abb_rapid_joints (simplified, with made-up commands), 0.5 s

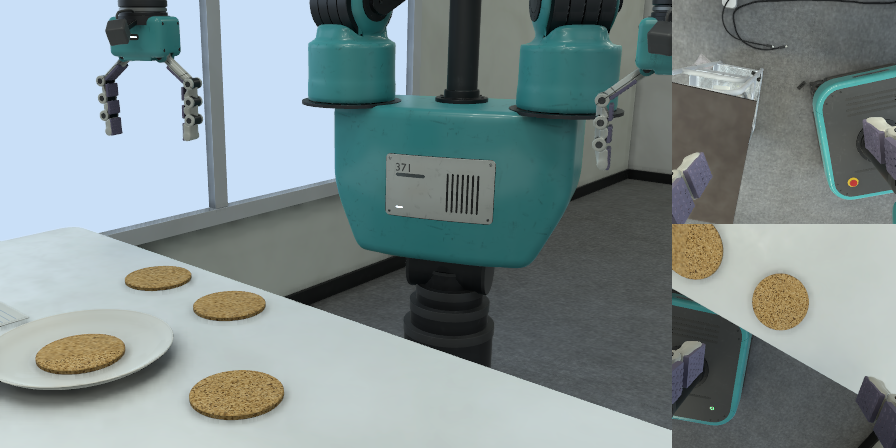R joints 24 17 145 0 90 -24, 388 -336 202, 0 0 -100, 0 -100 0, 116. L joints 23 15 147 0 90 -23, 373 324 200, 0 0 -100, 0 -100 0, 116. Torso joints 97. Camera 1245 304 363, -89 -37 -27, -39 92 0
T_ROB_R: MoveAbsJ [23.8,16.9,145.1,0.0,89.9,-23.8], v10, fine, tool0;
T_ROB_R: g_MoveTo 116.0;
T_ROB_L: MoveAbsJ [23.1,15.1,146.9,0.0,89.9,-23.1], v10, fine, tool0;
T_ROB_L: g_MoveTo 116.0;
Set_torso [96.6];

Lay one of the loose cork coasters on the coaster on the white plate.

T_ROB_R: MoveAbsJ [22.3,23.5,149.6,-1.5,93.1,-22.3], v60, fine, tool0;
T_ROB_L: MoveAbsJ [23.0,15.3,147.0,0.0,90.0,-23.0], v10, fine, tool0;
